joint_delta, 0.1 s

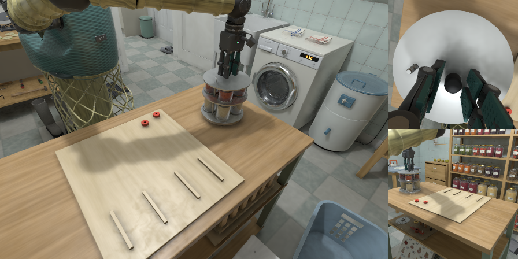R joints 108 11 72 73 111 82 -105, 851 95 209, 0 0 -100, -30 -95 0, 36. Torso joints 631. Base. Camera 1171 -624 565, -41 64 -65, 82 57 3

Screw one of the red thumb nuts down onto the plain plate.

R509500506497506511498500 B500500500
